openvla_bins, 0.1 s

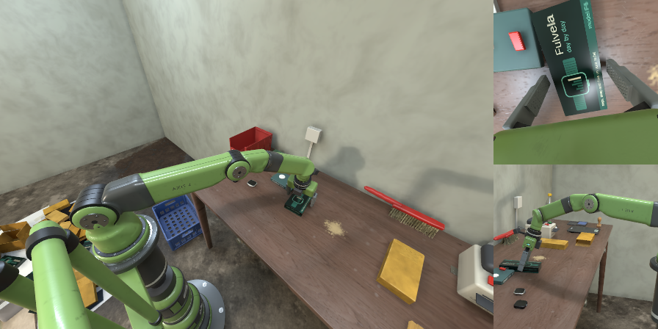R 246 152 802, 18 62 77, 80 37 -48, 104. Camera 640, 0 -79 -61

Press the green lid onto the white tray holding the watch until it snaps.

126 114 116 128 128 128 255
